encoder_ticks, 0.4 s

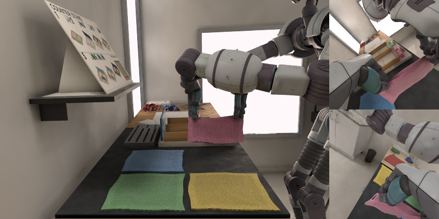R joints 84 8 -82 102 69 -62 2, 487 315 203, 0 1 -100, 0 100 1, 0, tips 21 41 154, 31 61 154, 6 63 155. L joints 64 53 -41 90 99 -86 -64, 674 314 205, 0 0 -100, 1 100 0, 0, tips 22 -49 154, 29 -69 154, 6 -65 154. Torso joints 527. Base. Camera 724 1413 434, 7 -98 -18, -100 -6 -4
3004,2137,1118,3213,2828,1347,2067,0,21,41,154,31,61,154,6,63,155,2774,2647,1577,3070,3175,1073,1316,0,22,-49,154,29,-69,154,6,-65,154,527,0,0,2048

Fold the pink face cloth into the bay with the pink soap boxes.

3004,2137,1118,3213,2828,1347,2067,0,23,65,146,29,49,150,6,56,152,2774,2646,1577,3069,3175,1073,1316,0,24,-68,146,29,-58,150,7,-58,151,527,0,0,2048
